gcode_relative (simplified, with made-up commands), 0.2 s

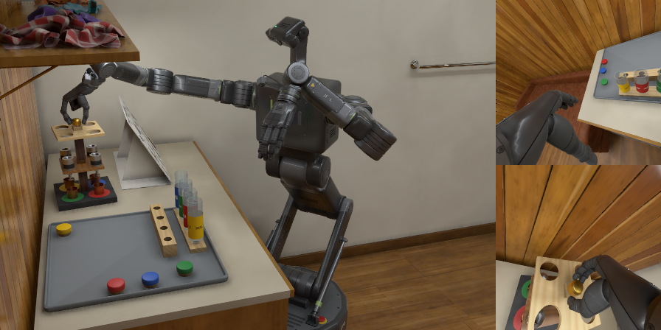R 555 -588 1111, 0 0 -100, 43 -90 0, 32, tips 15 22 124, 24 70 125, 6 69 125, -10 43 56, -22 42 51. L 499 148 1135, -1 0 -100, -100 0 1, 96, tips 15 12 123, 21 -106 124, 4 -106 125, -13 -107 122, -28 -104 102. Base. Camera 1766 796 1665, -80 -46 -38, -50 86 1

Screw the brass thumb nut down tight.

T1 G91 G1 X0.0 Y0.4 Z-0.1 A0.2 B0.1 C20.6 S33.7
T1 M100 (middle) 0.0 0.9 0.0
T1 M100 (ring) 0.1 0.1 3.0
T1 M100 (little) 0.3 -0.8 2.9
